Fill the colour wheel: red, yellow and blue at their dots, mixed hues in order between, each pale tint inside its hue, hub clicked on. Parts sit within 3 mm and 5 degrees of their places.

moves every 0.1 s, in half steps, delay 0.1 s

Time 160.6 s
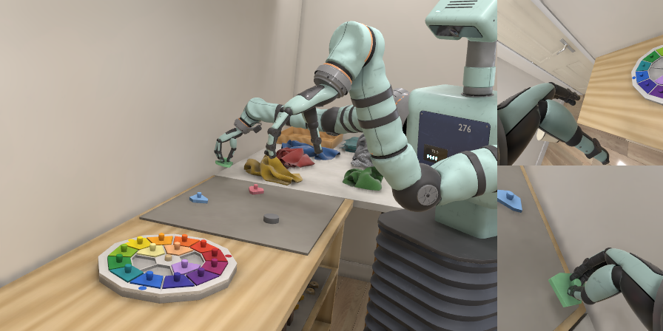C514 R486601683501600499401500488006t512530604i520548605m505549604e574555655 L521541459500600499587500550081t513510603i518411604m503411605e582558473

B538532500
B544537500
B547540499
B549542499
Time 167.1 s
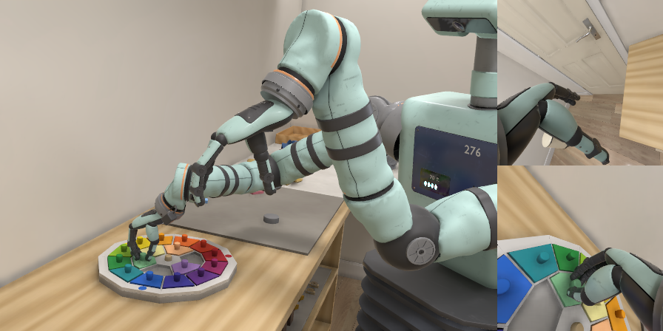C514 R450614502501600500407501537009t512528604i521550605m505551605e518576554 L498542396500600500587500549081t513510603i518411604m503411605e558558412

R504478501t500491500i500508500m500507500
R503464501t500494500
R498460513500498500500
R494460532500492500500
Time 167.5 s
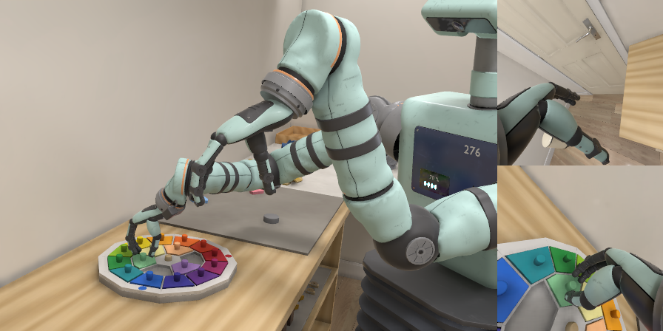C514 R450610503501600500407501537025t512521604i521558605m505558605e517575554 L497542396500600500587500549081t513510603i518411604m503411605e558558412

R488464557500486500500
R484470582500482500500i499500500
R484478605500480500500
R484486622500480500500
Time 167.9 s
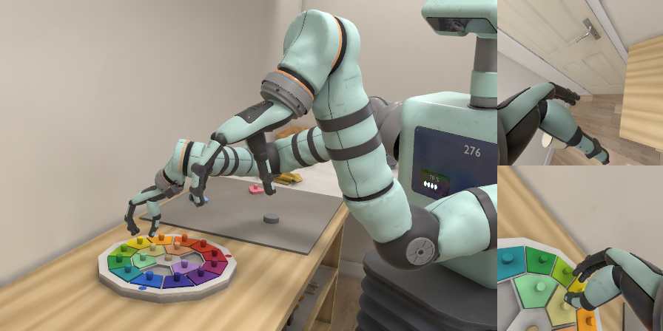C514 R448604515501600500404501528026t512520604i520559605m505559605e519569565 L497542396500600500587500549081t513510603i518411604m503411605e558558412

R486492628500482500500
R492494628501484502500
R501494629501488502500
R506496630
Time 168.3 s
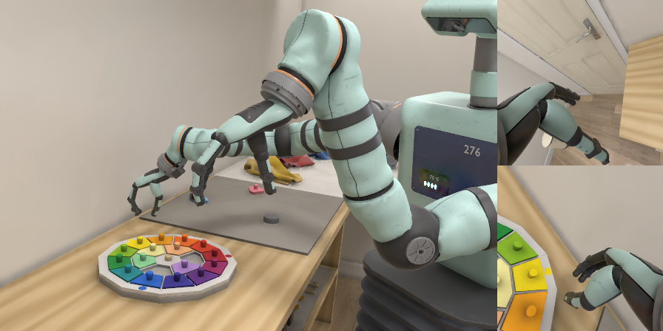C514 R444602542501600499401501514026t512520604i520559605m505559605e530559580 L498541396500600500587500549081t513510603i518411604m503411605e558558412

R514496629
R520496629502504499500
R530498627502508499500
R538498625502514499500
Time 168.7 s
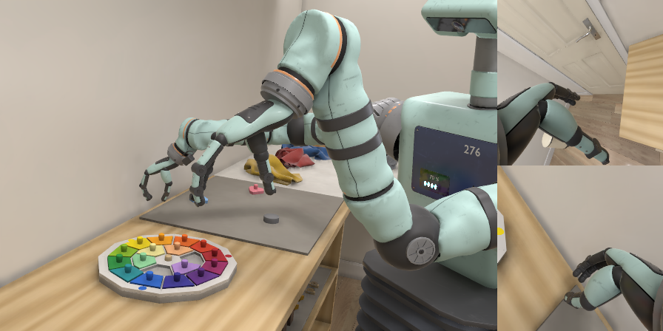C514 R445602567501600499401501512026t512520604i520559605m505559605e540553589 L498542396500600500587500549081t513510603i518411604m503411605e558558412

R545496622502522499500e543502519
R552496617502526499500e546502518
R562498614502532499500
R569500611502538499500
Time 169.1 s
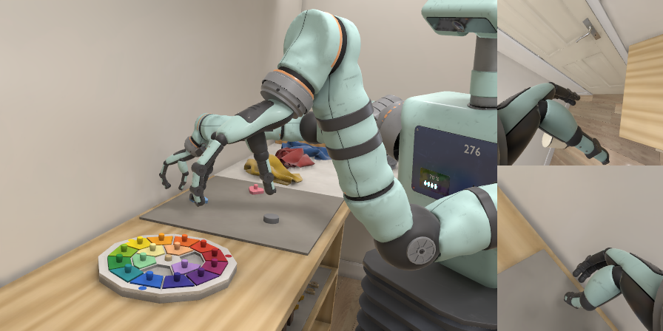C514 R455602598501600499404501527026t512520604i520559605m505559605e551552594 L498541396500600500587500549081t513510603i518411604m503411605e559558412

R575498605502542499500
R582498600502548499500
R589498596500552500500
R594500592500556500500
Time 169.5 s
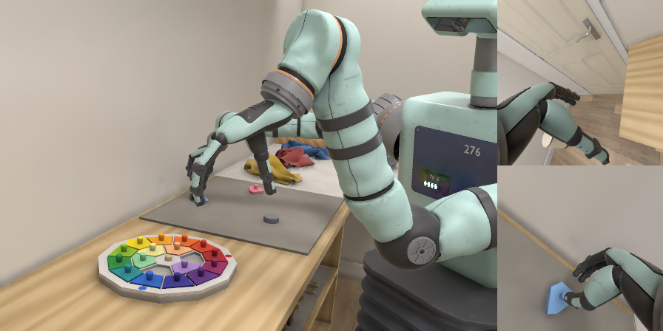C514 R468602619501600499414501551026t512520604i520559605m505559605e563550598 L498541396500600500587500549081t513510603i518411604m503411605e558558412

R599500588502560499500
R601500583502562499500
R604504578502564499500
R604508572501566497500
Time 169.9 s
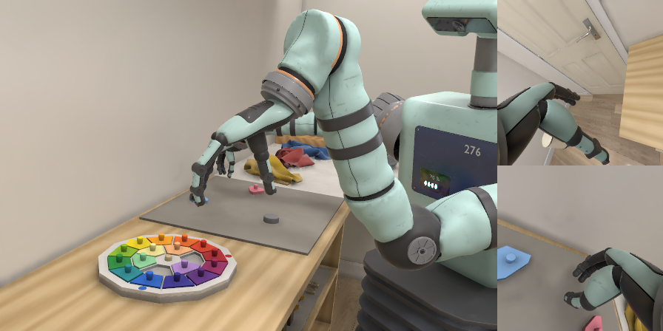C514 R491602642500600499447501585026t512520604i520559605m505559605e574549600 L498541396500600500587500549081t513510603i518411604m503411605e558558412

R592518557499558498500
R572528540500546500500
R550534527502532499500
R531530515501520497500
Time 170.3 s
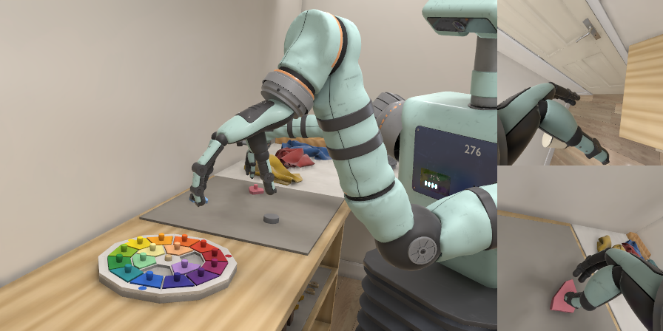C514 R510606656499600499487501599026t512520604i520559605m505559605e580550600 L498541396500600500587500549081t513510603i518411604m503411605e558558412

R517518505
hold
hold
hold
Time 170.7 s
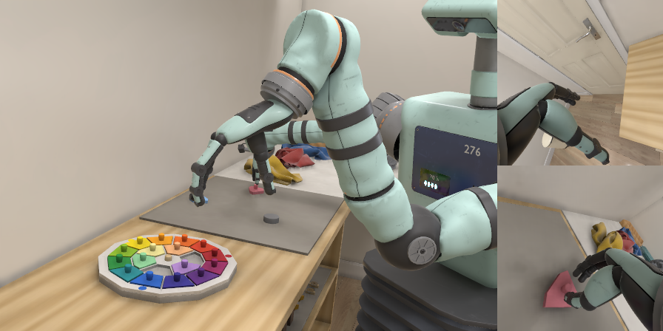C514 R514611658500600499496501600026t512520604i520559605m505559605e580552599 L497542396500600500587500549081t513510603i518411604m503411605e558558411

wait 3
R501496497
hold
hold
R502496499
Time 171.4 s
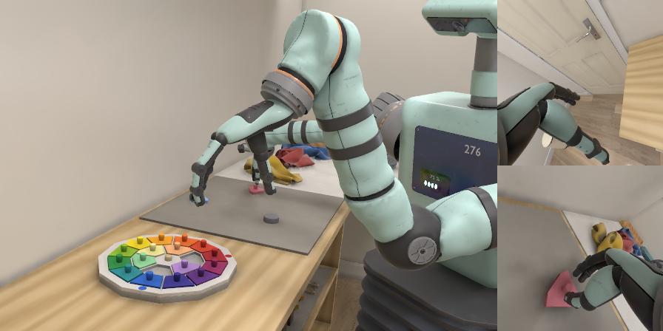C514 R514611658501600499496501600026t512520604i520559605m505559605e580552599 L498541396500600500587500549081t513510603i518411604m503411605e558558412

hold
R502502499t501504500i500496500m500496500
R504514499
R503522497t500504500m500496500
R501520497t500503500i500496500m500496500
R502512499t500503500m500496500
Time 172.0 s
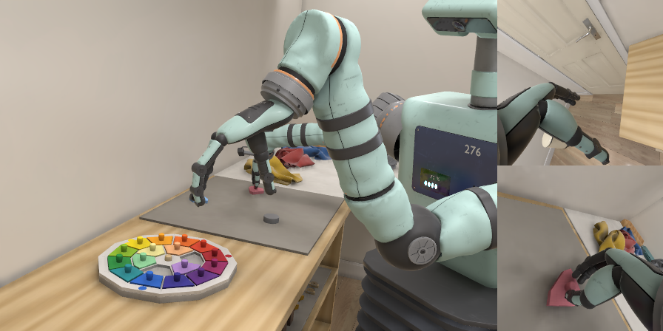C514 R514614657501600499496501600019t513524604i520555605m505555605e579554599 L498542396500600500587500549081t513510603i518411604m503411605e558558412

Rt500503500i500496500m500496500
Rt500503500i500496500m500496500
Rt500504500i500496500m500496500
Rt500504500i500496500m500496500
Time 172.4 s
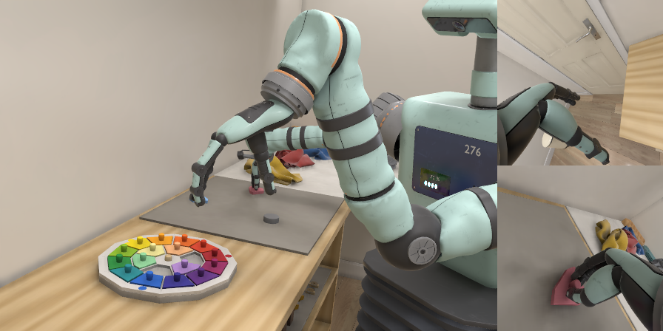C514 R514616657501600499496501600011t513527604i520551605m505550605e579555598 L498542396500600500587500549081t513510603i518411604m503411605e558558412

Rt500501500i501500500m501500500
Rt500505498i500498499m500498499
Rt501510496i499496498m500496497
Rt501513496i498494498m499494497
R504486499
R504468499
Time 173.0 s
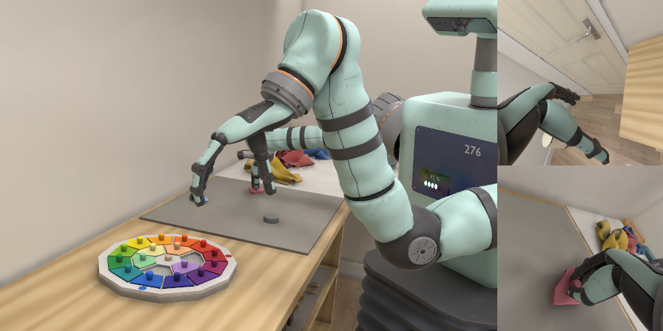C514 R514616657501600499496501600007t513529604i520549605m505548605e579555598 L498542396500600500587500549081t513510603i518411604m503411605e558558412

R497456492501496502500i499494498
R490454482501488502500
R479456465500476500500
R466460446500462500500
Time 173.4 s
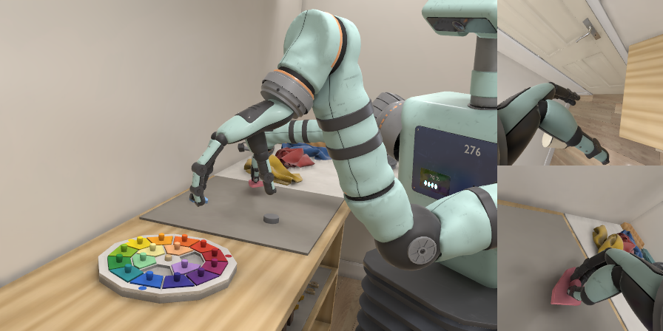C514 R513609656500600500493500600006t513530604i520549605m505548605e581551599 L498541396500600500587500549081t513510603i518411604m503411605e558558412

R456470431500450500500e516510497
R449482416498440501500e513524493
R448492406498432501500
R448496402500430500500
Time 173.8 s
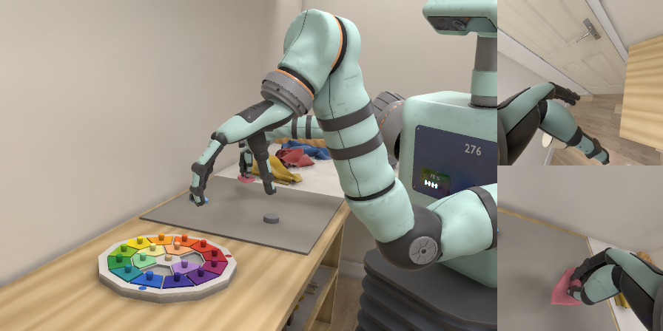C514 R505603644500600500463500593006t513530604i520549605m505548605e585551599 L498541396500600500587500549081t513510603i518411604m503411605e559558411

R450496401498430501500
R454496400498430501500
R458498398498430501500
R460498398498430501500
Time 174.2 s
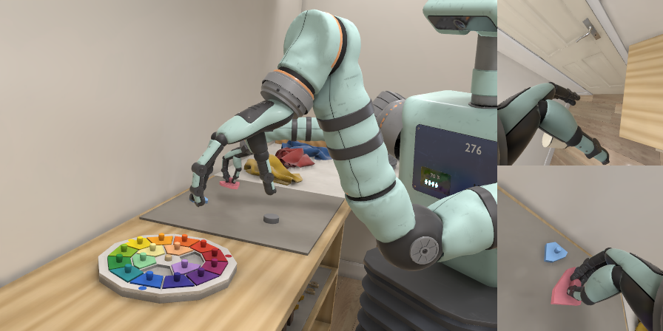C514 R492602620501600501418500557006t513530604i520549605m505548605e585552599 L498542396500600500587500549081t513510603i518411604m503411605e559558411

R464496398498430501500
R467496395498428501500
R470496396498430501500e461508499
R472496396497430499500e456514496
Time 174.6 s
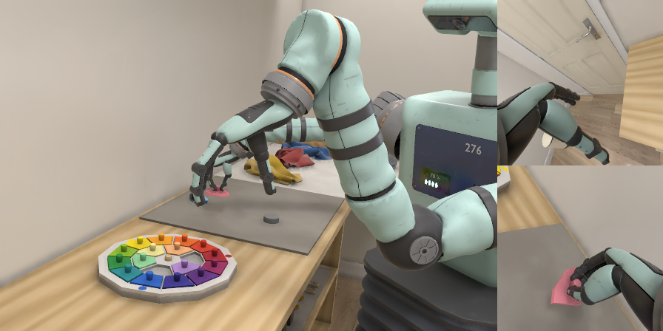C514 R484602598501600501400501507006t513530604i520549605m505548605e580551599 L498541396500600500587500549081t513510603i518411604m503411605e559558411

R475496394497430499500
R479496393498430501500
R483496392498430501500
R487496392498430501500
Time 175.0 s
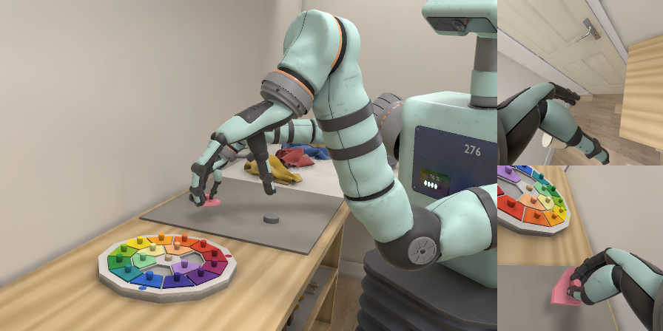C514 R478602578501600501407501462006t513530604i520549605m505548605e569553598 L497542396500600500587500549081t513510603i518411604m503411605e559558412

R489496391498430501500
R491496391498430501500
R495496389498430501500
R499494388500430500500
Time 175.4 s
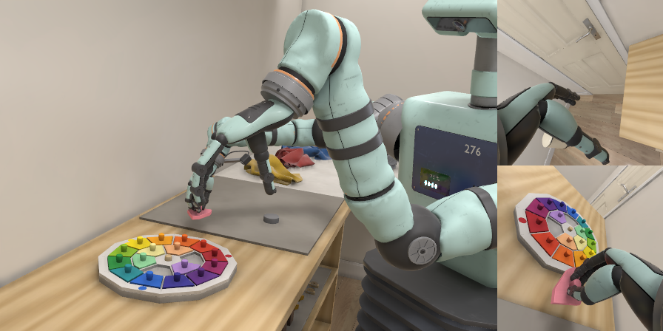C514 R475602551500600501444501417006t513530604i520549605m505548605e555555595 L498541396500600500587500549081t513510603i518411604m503411605e559558412

R502496387500430500500
R505498388497430499500
R508506395497436499500t500511496
R507516413498448501500
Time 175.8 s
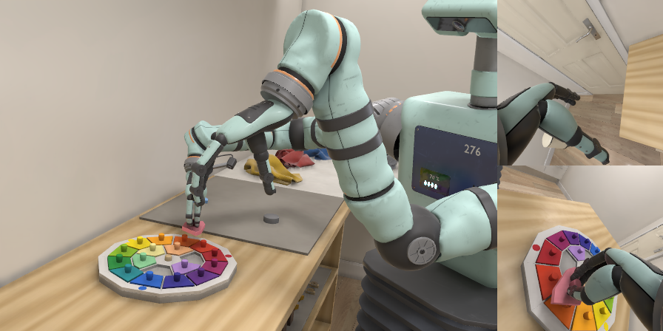C514 R475603527500600501494501400006t513530604i520549605m505548605e537557586 L498542396500600500587500549081t513510603i518411604m503411605e559558412

R508524433498460501500
R508526457498474501500
R507520476500486500500
hold
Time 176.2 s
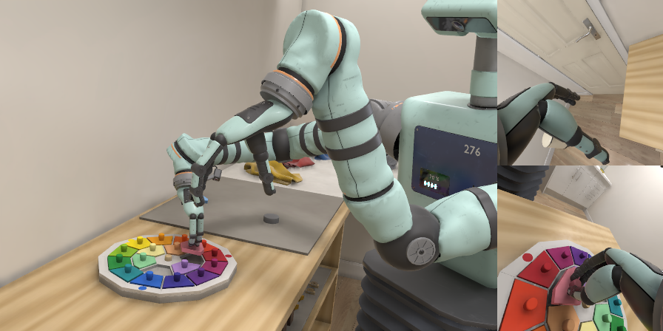C514 R476608512500600501525500403006t513530604i520549605m505548605e527563576 L497542396500600500587500549081t513510603i518411604m503411605e559558412

hold
R502496499499500503500
hold
hold
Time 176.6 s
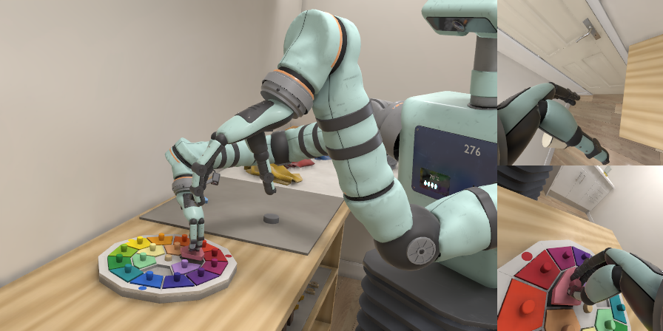C514 R476610511500600500527500404006t513530604i520549605m505548605e526564575 L498541396500600500587500549081t513510603i518411604m503411605e559558412

R502502499500498500500
R502508499500494500500
R502510499
R502510499
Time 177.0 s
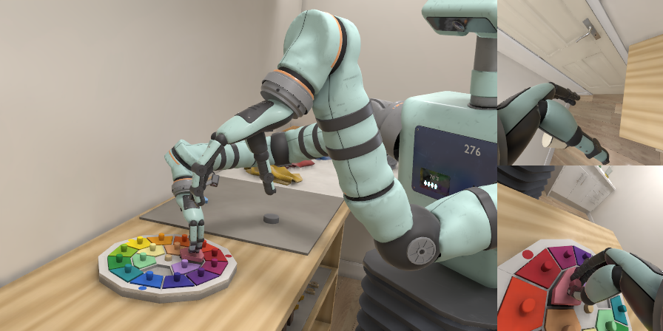C514 R476611511500600500529500404006t513530604i520549605m505548605e526565574 L498542396500600500587500549081t513510603i518411604m503411605e559558412

R503510501
R503508501
R502508499
R500506500
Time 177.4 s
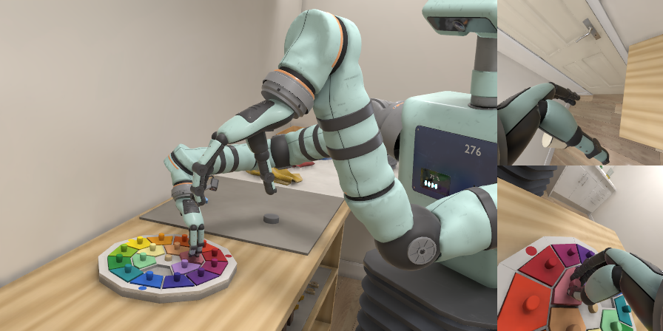C514 R476613511500600500530500405006t513529604i520549605m505548604e526566573 L498541396500600500587500549081t513510603i518411604m503411605e559558412

hold
hold
R500498500t500511496i499493497m500496499
R500492500
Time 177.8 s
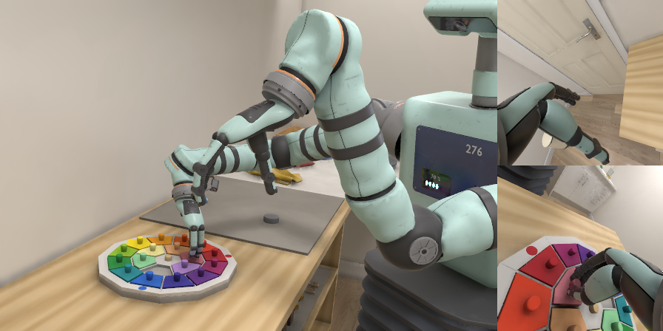C514 R477614511499600500530500405006t513529604i520548605m505547604e526567573 L498541396500600500587500549081t513510603i518411604m503411605e559558412

R499484498
R502478499e495496498
hold
hold
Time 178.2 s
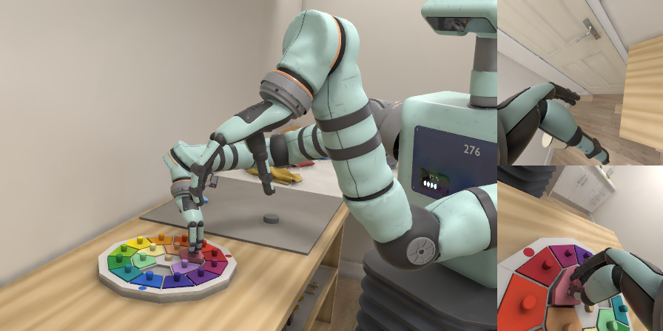C514 R476611511500600500530500405006t512529604i520548605m505548605e526566574 L497542396500600500587500549081t513510603i518411604m503411605e559558412

R504498499
hold
hold
hold
R503498501500506500500
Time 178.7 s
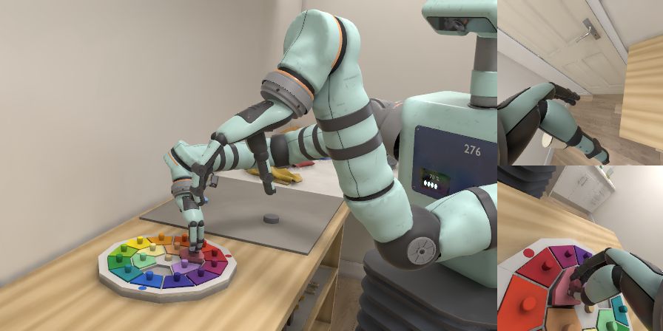C514 R476611511500600500530500405006t512529604i520548605m505548605e526566574 L497542396500600500587500549081t513510603i518411604m503411605e559558412

R504500501500512500500
R504502501500510500500
R502504499
R502506499
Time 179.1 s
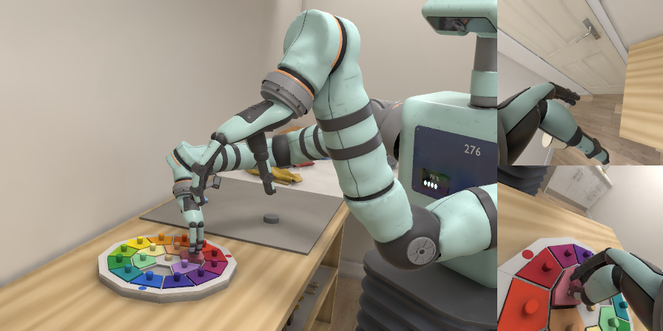C514 R476612511500600500524500403006t512529604i520548605m505548605e527566575 L498541396500600500587500549081t513510603i518411604m503411605e559558412

R502508499
R502506499
R504502499
hold
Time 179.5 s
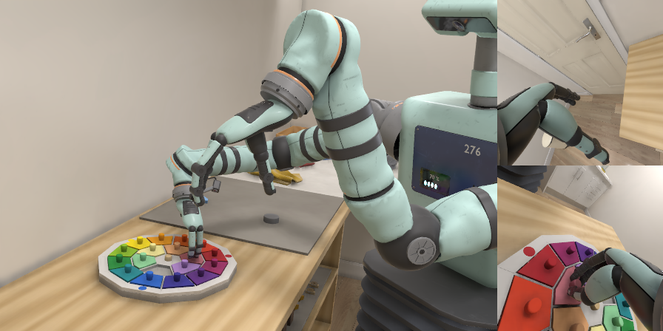C514 R476614511500600500524500403006t512529604i520548605m505548605e528567574 L497542396500600500587500549081t513510603i518411604m503411605e559558412

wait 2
Rt501506498i499497499m500497499
R502496499t499500500i500499500m500499500
Rt500499500i500501500m500501500
Rt500499500i500502500m500502500
R503494501t500498500i500502500m500503500
R502492499t500497500i500503500m500503500
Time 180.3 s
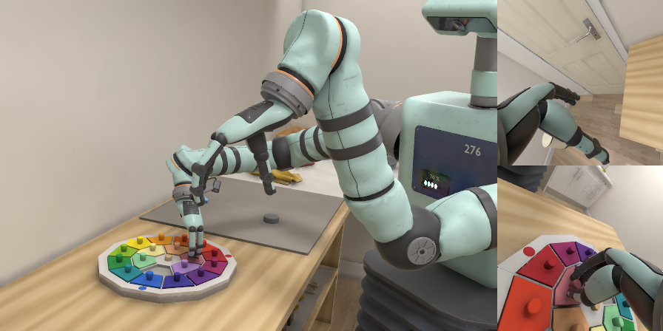C514 R476614511500600500524500403009t512527604i520549605m505549605e528567574 L498542396500600500587500549081t513510603i518411604m503411605e559558412

R504478499t500493500i500507500m500508500
R504464501500502500500t500495500i500507500
R502460506500508500500t501496500
R501460515500516500500
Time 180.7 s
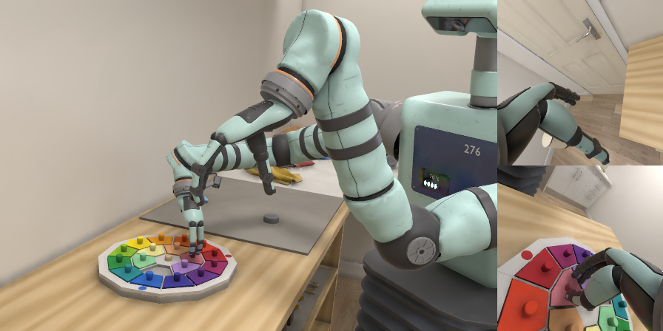C514 R476610511500600500523500403021t512522604i520556605m505556605e527565575 L497542396500600500587500549081t513510603i518411604m503411605e559558412

R500464525500530500500
R500470536500544500500i500501500
R500480549500556500500
R500488555500564500500e555482542
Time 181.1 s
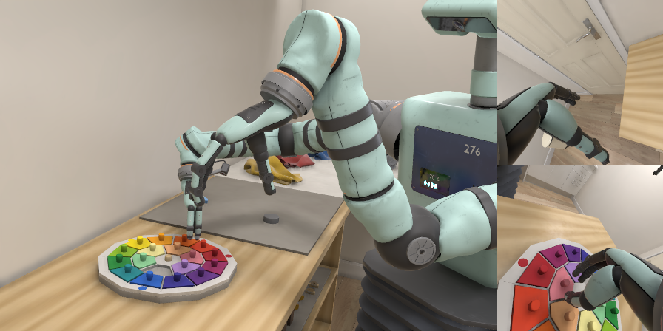C514 R476603517500600501501501400025t513521604i520558605m505558605e532559582 L497542396500600500587500549081t513510603i518411604m503411605e559558412

R500494559500568500500e558486539
R500496559500568500500e554482534
R500496559501566502500e553480530
R499496562501566502500e548486523
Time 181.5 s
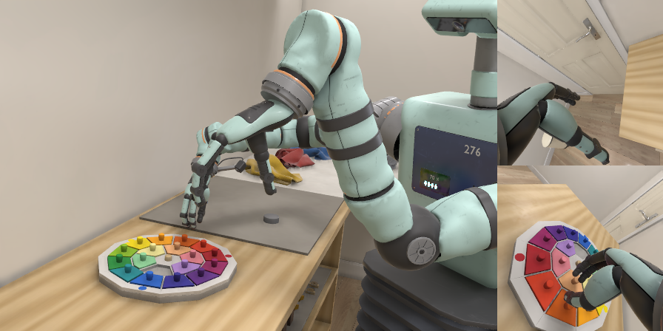C514 R475602529501600500452500412025t513520604i520558605m505558605e545554591 L498542396500600500587500549081t513510603i518411604m503411605e558558412

R499498564500568500500e545488520
R500498566502568499500e540492516
R499498568502568499500e533502510
R499498568503568501500
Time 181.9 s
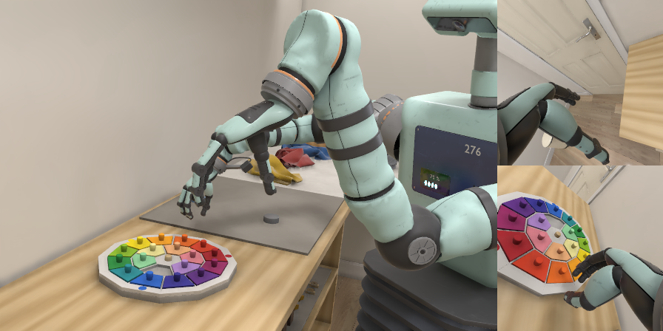C514 R474602544501600500415501447025t513520604i520558605m505558605e555551596 L498542396500600500587500549081t513510603i518411604m503411605e559558412

R499498570503568501500
R498498573502568499500
R498498577502570499500
R498498579502570499500
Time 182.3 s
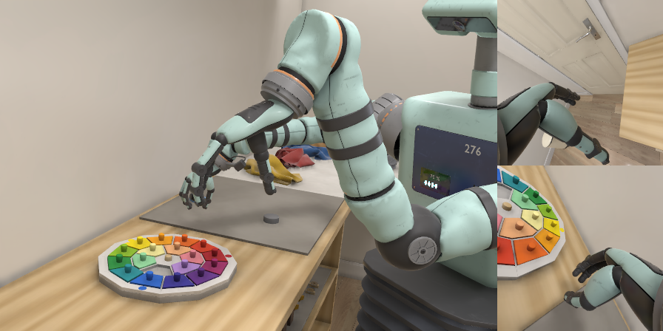C514 R473602559501600499400501496025t513520604i520558605m505558605e561552597 L498541396500600500587500549081t513510603i518411604m503411605e559558412

R498496579502568499500
R497498582502568499500
R497498588502570499500
R498498590502570499500
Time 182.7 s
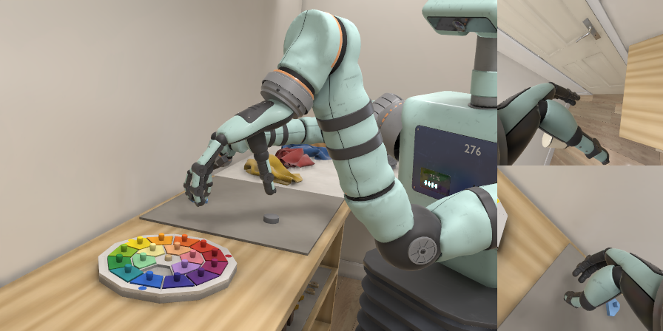C514 R472602577501600499411501546025t513520604i520558605m505558605e561552597 L498541396500600500587500549081t513510603i518411604m503411605e559558412

R497498594502568499500
R497498599504568499500
R499500604504570499500
R498504607502568499500
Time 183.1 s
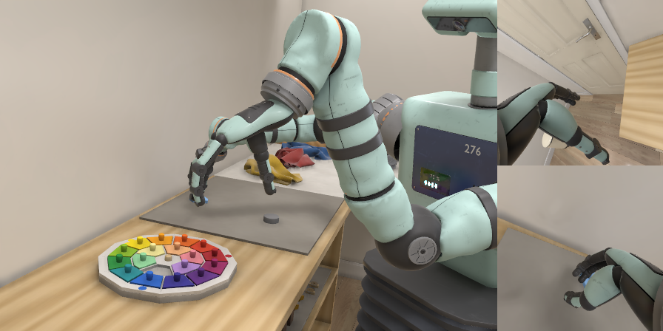C514 R471602595500600498441502580025t513520604i520558605m505558605e557551596 L498541396500600500587500549081t513510603i518411604m503411605e559558412

R498516596502558499500
R498526579502546499500
R501530557502532499500
R502528535502518499500
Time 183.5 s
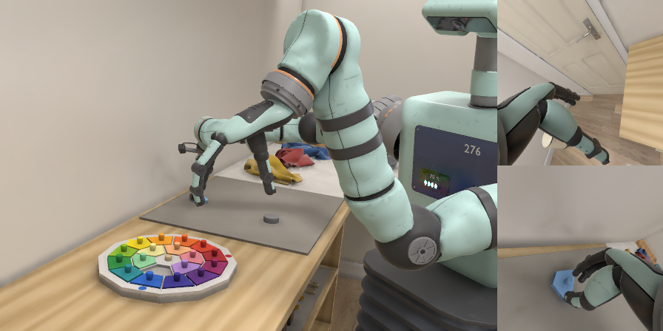C514 R469606619500600499487501599025t513520604i520558605m505558605e548553593 L497542396500600500587500549081t513510603i518411604m503411605e559558412

R503516516502508499500
hold
hold
hold
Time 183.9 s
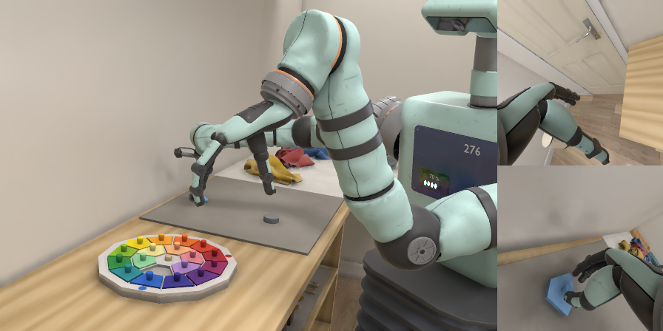C514 R469610624500600499496501600025t513520604i520558605m505558605e545555591 L497542396500600500587500549081t513510603i518411604m503411605e559558412

R503510497t500501500i500499500m500498500
R503522497t500504500i500496500m500496500
R501522497m500496500
R501516497i500496500m500496500
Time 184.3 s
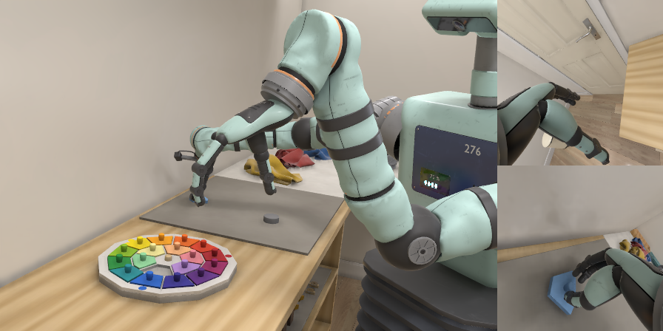C514 R469612624500600499496501600024t513521604i520558605m505557605e544557590 L498541396500600500587500549081t513510603i518411604m503411605e559558412

R504506499t500503500i500496500m501496500
Rm501496500
Rt500503500i499496500m500495500
Rt499503500i499496500m500495500
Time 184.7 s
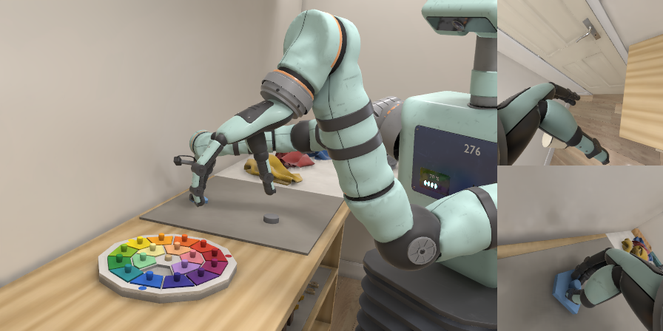C514 R469616624500600499496501600015t513525604i521553605m505552605e544558589 L497542396500600500587500549081t513510603i518411604m503411605e559558412

Rt499503500i500496500m500495500
Rt500499500i500496500m500501500
Rt500499500i500499500m500499500
Rt500506499m499497499
